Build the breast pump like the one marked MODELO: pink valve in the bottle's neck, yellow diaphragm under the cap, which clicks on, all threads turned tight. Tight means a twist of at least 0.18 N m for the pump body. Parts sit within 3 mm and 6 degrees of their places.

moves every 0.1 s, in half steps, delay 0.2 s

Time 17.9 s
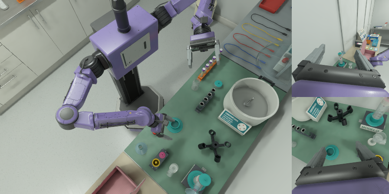C564 R520757324567574489484500401094e401693321 L547658363495507400405531506094e570669496

R497498499 B500500531
B500500523
L498500496 B500500515
R497500497 B500500508
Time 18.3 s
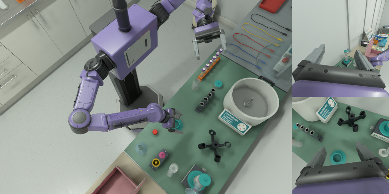C564 R532757332568574496494500400094e415693317 L555659373506507400405531497094e563669509

hold
hold
hold
hold
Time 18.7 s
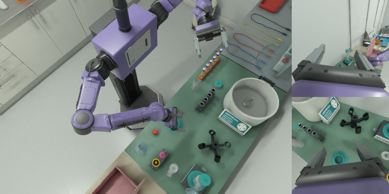C564 R534757334568573497496500400094e419693316 L556659375508507401405531494094e561669512

hold
R507502521500496500476 L512518503503496503478
R516506546500492500500 L525540507508490508500
R527512582500488500500 L544574511515484513500
R538514612500484500500 L559600516519478518500
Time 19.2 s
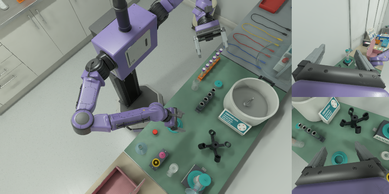C564 R534757334568573498497500400074e419693316 L556659375508507401405531494092e561669512

R545518633499480498500 L572620521522474521500
R548520645501478497500 L579630522526470524500
R548520649501476497500 L582634523526470524500
R548518649501476497500 L579636522526470526500
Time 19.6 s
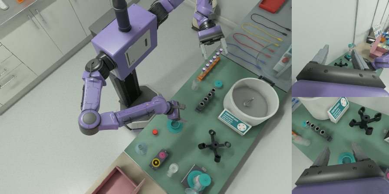C564 R539759348568574502504500400070e428693316 L564672377517516403404525487072e562673514

R546518650501476497500 L580638524528470525500
R549518651501476497500 L580636524528468525500
R547520652502476499500 L581636526528468525500
R547518648502478499500 L579636527526468524500
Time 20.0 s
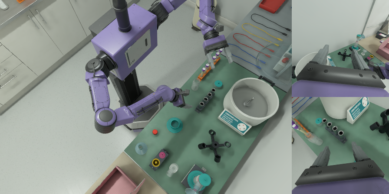C564 R546762370568573511516500401070e445695318 L576692380528532410404514475072e564677514

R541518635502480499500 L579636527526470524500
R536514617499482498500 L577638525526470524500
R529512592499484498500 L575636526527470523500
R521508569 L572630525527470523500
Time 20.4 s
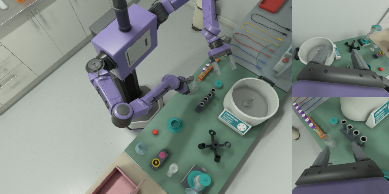C564 R554765393566572519528500404070e462698326 L589713384537548421408506461072e566678511

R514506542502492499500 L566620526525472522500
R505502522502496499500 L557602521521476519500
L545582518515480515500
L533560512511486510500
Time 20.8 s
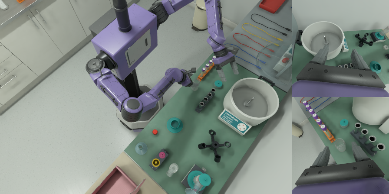C564 R558767406565572524535500406070e471700332 L600733388541563435415502448072e569679505

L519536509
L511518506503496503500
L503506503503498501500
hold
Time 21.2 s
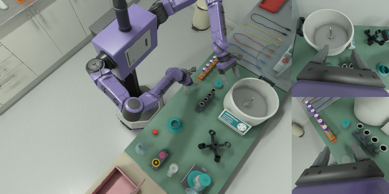C564 R558767407565572525535500406070e471700332 L606745390542571443420500440072e570680501

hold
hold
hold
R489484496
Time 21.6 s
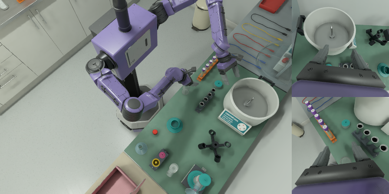C564 R558767407565572525535500406070e471700332 L607745391542572444420500440072e571680500

R478470490498502501500
R462456482
R446458476499504503500
R437474471
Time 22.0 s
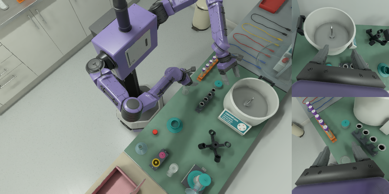C564 R556765406565572524535500406070e470699332 L607745391542572444420500440072e571680500

R433500471501504502500
R442528473
R456552480501504502500
R480572489499504503500
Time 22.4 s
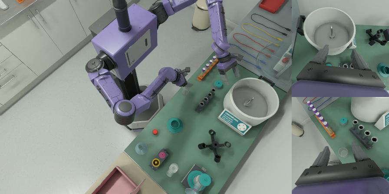C564 R547761402565573523533500406070e463695327 L607745391542572444420500440072e571680500

R501586497
R519590503
R527586508500502500500
R527572508
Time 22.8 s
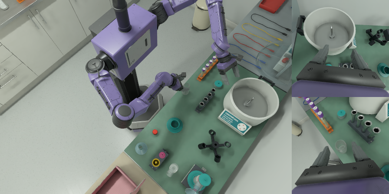C564 R544772400565573521531500405070e461700325 L607745391542572444420500440072e571680500

R521556508
R513534505
hold
hold
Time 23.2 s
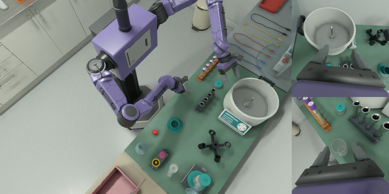C564 R548783401565573521531500405070e465709328 L607745391542572444420500440072e571680500

hold
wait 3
R500500500500500500473
hold
hold
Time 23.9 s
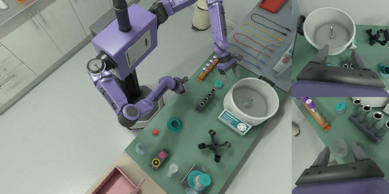C564 R548784401565573521531500405070e465711329 L607745391542572444420500440072e571680500

hold
R500488500
R500470500
R498448490500504500500
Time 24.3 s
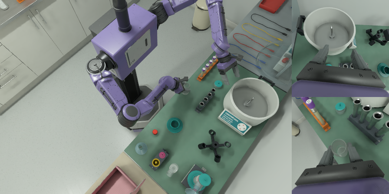C564 R548784401565573521531500405046e466711329 L607745391542572444420500440072e571680500

R492432473500510500500
R485426452500516500500
R479426431500522500500
R473432414500524500500
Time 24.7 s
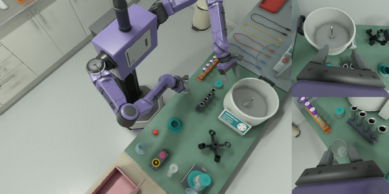C564 R548777399565573519528500404046e465706327 L607745391542572444420500440072e571680500

R470444402500526500500e423468464
R467458390498528501500
R465472380498528501500
R461484371498530501500 L500500500
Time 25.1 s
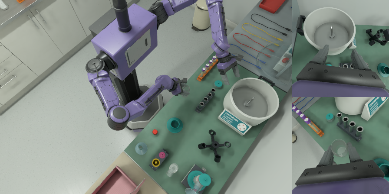C564 R544767386567573511516500401046e455699322 L607745391542572444420500440072e571680500

R459496365500530500500
R458506363500532500500
R458518363500532500500
R460526373500530500500
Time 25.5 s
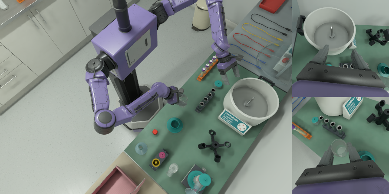C564 R538764367568573500501500400046e441697317 L607745391542572444420500440072e570680500

R464532387500526500500
R471532408500522500500
R478528429498518501500
R484520453498512501500
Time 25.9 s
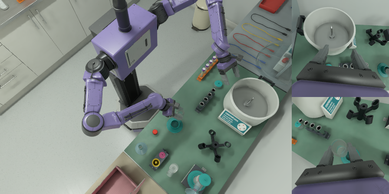C564 R532768348567573490485500401046e427699315 L607745391542572444420500440072e571680500

R491512474
hold
R498500496500502500500
hold
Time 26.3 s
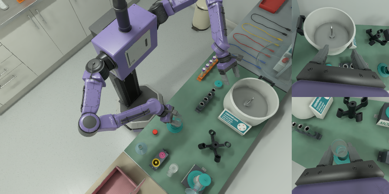C564 R530771340566573485479500402046e423700315 L607745391542572444420500440072e571680500

hold
hold
R500500500
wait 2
R490508507
R481516512
R480524513
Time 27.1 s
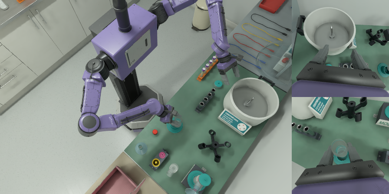C564 R530771340566573485478500402046e423700315 L607745391542572444420500440072e571680500

R485530511501500497500
R492534506
R495536502
R498536501500500500500
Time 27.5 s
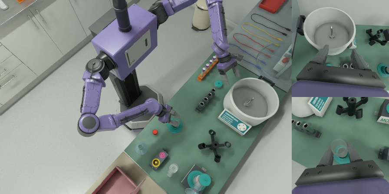C564 R527774341567573485478500402046e421702315 L607745391542572444420500440072e571680500

R498534501
R500532500
R500528500
R500520500
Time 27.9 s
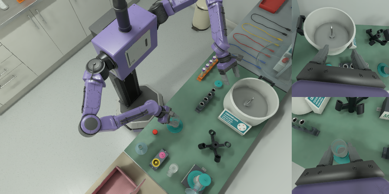C564 R527779342567573485478500402046e422705315 L607745391542572444420500440072e571680500

hold
hold
hold
hold
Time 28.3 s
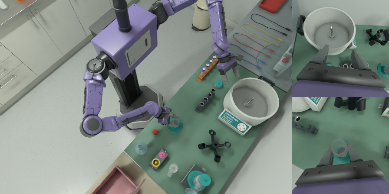C564 R527783342567573485478500402046e423706315 L607745391542572444420500440072e571680500

R500502500501500502518
hold
hold
hold
R493490503
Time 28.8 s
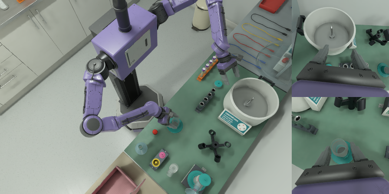C564 R527783342567573485478500402064e423706315 L607746391542572444420500440072e571680500

R483474505
R467452505
R453430503
R445418494
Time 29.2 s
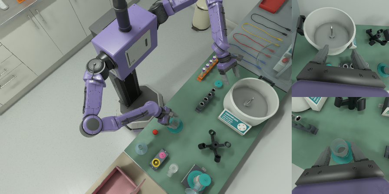C564 R526782342566573485478500402064e422706315 L607746391542572444420500440072e571680500

R444420483
R451436467
R458456455
R463480440500504500500
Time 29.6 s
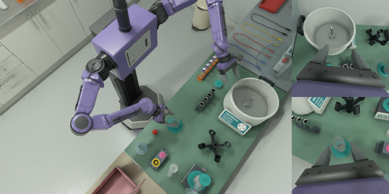C564 R519771341567573485478500402064e411701316 L607745391542572444420500440072e571680500

R465502424500512500500
R463526405500524500500
R461544390500534500500
R459556381500542500500
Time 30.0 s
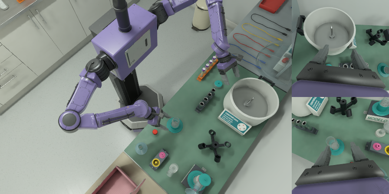C564 R513766333566573484476500403064e400700319 L607745391542572444420500440072e571680500

R456562375500546500500
R458558379500546500500
R460548389501542502500
R464532407498534501500
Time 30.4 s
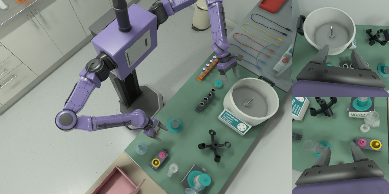C564 R507773316562573472458500409064e395702321 L607745391542572444420500440072e571680500

R470518426498524501500
R480508450498514501500
R487502471
R494500487
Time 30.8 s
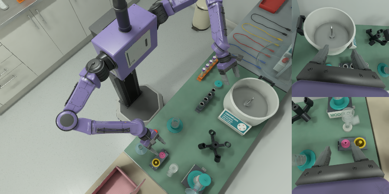C564 R501780300555573460441500419064e395703321 L607745391542572444420500440072e571680500

hold
R500500500
hold
hold
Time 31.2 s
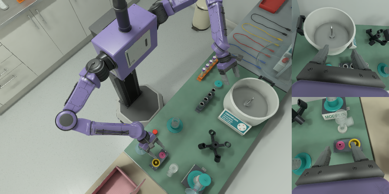C564 R500780297554573458439500421064e395703321 L607745391542572444420500440072e571680500

hold
R508510494500502500476
R518520490
R528532484
R531538480e546510484
R529536481502500499500e540514487
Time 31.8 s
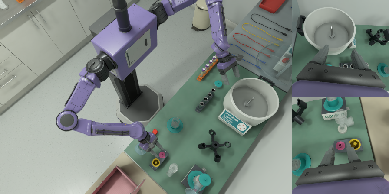C564 R501781296554573458439500421040e396703321 L607745391542572444420500440072e571680500

R524530485
hold
hold
R504502498
